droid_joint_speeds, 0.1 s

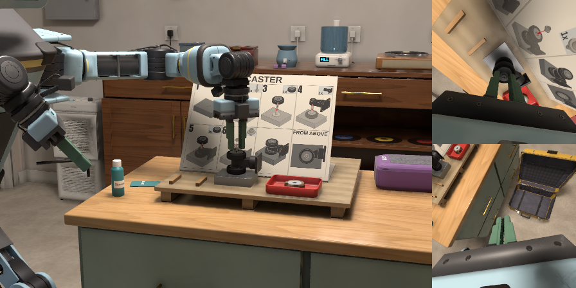R joints 151 36 -115 122 -106 40 48, 515 -38 873, 41 49 -77, 76 -64 0, 4. L joints 117 71 -79 88 88 -93 163, 525 496 804, 1 -1 -100, 55 83 0, 20. Torso joints 271. Base. Camera 1309 -791 1154, -54 81 -23, 84 55 -1

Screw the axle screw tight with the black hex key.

[0.00, 0.00, 0.00, 0.00, 0.00, 0.00, 0.00, 1.00, -0.01, 0.01, 0.00, 0.03, -0.01, 0.01, 0.05, 0.82, 0.000, 0.000, 0.000, 0.00]
